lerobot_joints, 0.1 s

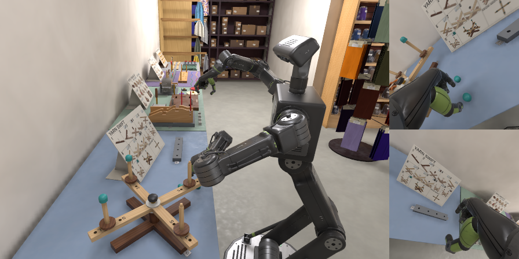R joints 115 65 -89 117 -99 83 -128, 462 -265 375, 1 1 -100, 100 0 1, 39, tips 15 10 115, 15 84 115, 6 43 74, -10 41 66, -21 39 60. L joints 67 32 -96 124 28 -98 108, 402 89 81, 0 0 -100, -97 -26 0, 27, tips 14 -17 124, 15 -76 126, 7 -43 74, -10 -40 66, -21 -39 59. Torso joints 459. Base. Camera 170 1056 772, 23 -88 -42, -97 -26 1
{"right_j1.pos": 115.5, "right_j2.pos": 65.2, "right_j3.pos": -89.4, "right_j4.pos": 116.9, "right_j5.pos": -98.8, "right_j6.pos": 82.7, "right_j7.pos": -127.7, "right_grip.pos": 40, "right_thumb_x.pos": 15.0, "right_thumb_y.pos": 9.7, "right_thumb_z.pos": 115.2, "right_index_x.pos": 14.8, "right_index_y.pos": 83.7, "right_index_z.pos": 115.5, "right_middle_x.pos": 6.1, "right_middle_y.pos": 43.5, "right_middle_z.pos": 74.5, "right_ring_x.pos": -9.6, "right_ring_y.pos": 40.7, "right_ring_z.pos": 65.8, "right_little_x.pos": -21.4, "right_little_y.pos": 38.7, "right_little_z.pos": 59.7, "left_j1.pos": 66.6, "left_j2.pos": 31.7, "left_j3.pos": -95.9, "left_j4.pos": 123.7, "left_j5.pos": 27.8, "left_j6.pos": -98.4, "left_j7.pos": 107.6, "left_grip.pos": 29, "left_thumb_x.pos": 14.4, "left_thumb_y.pos": -17.3, "left_thumb_z.pos": 124.5, "left_index_x.pos": 14.9, "left_index_y.pos": -76.1, "left_index_z.pos": 125.8, "left_middle_x.pos": 6.6, "left_middle_y.pos": -43.3, "left_middle_z.pos": 74.4, "left_ring_x.pos": -9.6, "left_ring_y.pos": -39.8, "left_ring_z.pos": 65.9, "left_little_x.pos": -21.1, "left_little_y.pos": -39.2, "left_little_z.pos": 59.4, "t1.pos": 459.5, "forward.pos": 0.0, "left.pos": 0.0, "turn_left.pos": 0.0}

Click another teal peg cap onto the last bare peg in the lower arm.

{"right_j1.pos": 115.5, "right_j2.pos": 65.2, "right_j3.pos": -89.4, "right_j4.pos": 116.9, "right_j5.pos": -98.9, "right_j6.pos": 82.7, "right_j7.pos": -127.7, "right_grip.pos": 41, "right_thumb_x.pos": 15.2, "right_thumb_y.pos": 10.6, "right_thumb_z.pos": 114.3, "right_index_x.pos": 14.8, "right_index_y.pos": 83.5, "right_index_z.pos": 115.5, "right_middle_x.pos": 6.1, "right_middle_y.pos": 43.5, "right_middle_z.pos": 74.6, "right_ring_x.pos": -9.6, "right_ring_y.pos": 40.7, "right_ring_z.pos": 65.8, "right_little_x.pos": -21.2, "right_little_y.pos": 38.6, "right_little_z.pos": 59.8, "left_j1.pos": 65.3, "left_j2.pos": 31.7, "left_j3.pos": -96.7, "left_j4.pos": 122.7, "left_j5.pos": 26.1, "left_j6.pos": -97.2, "left_j7.pos": 107.8, "left_grip.pos": 28, "left_thumb_x.pos": 14.6, "left_thumb_y.pos": -17.4, "left_thumb_z.pos": 124.5, "left_index_x.pos": 14.8, "left_index_y.pos": -76.1, "left_index_z.pos": 125.7, "left_middle_x.pos": 6.6, "left_middle_y.pos": -43.4, "left_middle_z.pos": 74.1, "left_ring_x.pos": -9.6, "left_ring_y.pos": -40.0, "left_ring_z.pos": 65.5, "left_little_x.pos": -20.9, "left_little_y.pos": -39.2, "left_little_z.pos": 59.4, "t1.pos": 459.5, "forward.pos": 0.0, "left.pos": 0.0, "turn_left.pos": 0.0}
